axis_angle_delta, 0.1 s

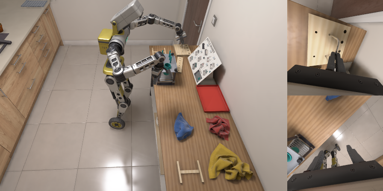R 420 -370 283, 0 0 -100, -32 -95 0, 72. L 636 440 110, 41 10 -91, 88 20 42, 5. Base. Camera 443 -1363 1238, -8 65 -76, 99 15 3

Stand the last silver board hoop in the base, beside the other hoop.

left position: -0.1 -0.1 2.1; rotation: -0.56 0.43 -0.71 0.7; gripper: 0.0
